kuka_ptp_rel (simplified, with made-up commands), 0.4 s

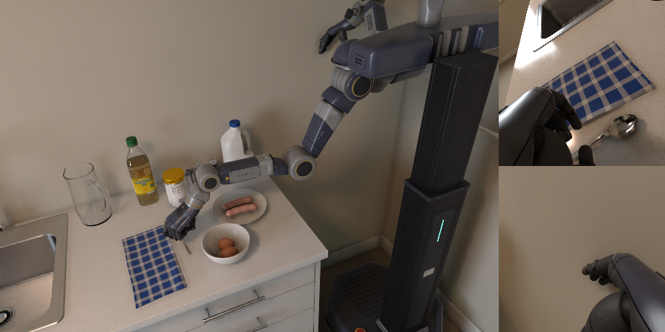R joints -81 89 51 102 -66 -100 -36, 422 58 417, 2 6 -100, 89 46 5, 96, tips 15 -12 123, 21 106 124, 4 106 125, -13 107 122, -28 104 102. L joints 89 41 -2 51 -1 -55 13, 118 808 34, 9 1 -100, 13 -99 0, 11, tips 18 -28 107, 17 -66 108, 6 -43 74, -10 -40 66, -21 -39 60. Torso joints 741. Camera -809 856 877, 79 -26 -55, -36 -93 -8

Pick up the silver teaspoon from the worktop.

L: PTP_REL {A1 -0.09, A2 -0.15, A3 0.20, A4 -4.03, A5 -0.18, A6 4.18, A7 0.08}
L: GRIP(12.0)
